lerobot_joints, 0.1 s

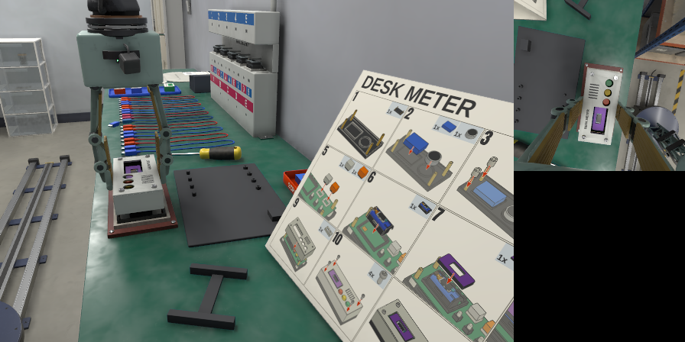R joints -20 40 112 0 29 60, 697 250 67, 0 0 -100, -64 -77 0, 77. Torso joints 146. Base. Camera 1214 -178 346, -48 79 -40, 85 52 1
{"j1.pos": -20.5, "j2.pos": 39.6, "j3.pos": 111.8, "j4.pos": 0.3, "j5.pos": 28.6, "j6.pos": 59.7, "grip.pos": 44, "t1.pos": 146.2, "forward.pos": 0.0, "left.pos": 0.0, "turn_left.pos": 0.0}

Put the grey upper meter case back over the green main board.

{"j1.pos": -20.5, "j2.pos": 39.8, "j3.pos": 111.9, "j4.pos": 0.3, "j5.pos": 28.4, "j6.pos": 59.7, "grip.pos": 42, "t1.pos": 146.2, "forward.pos": 0.0, "left.pos": 0.0, "turn_left.pos": 0.0}
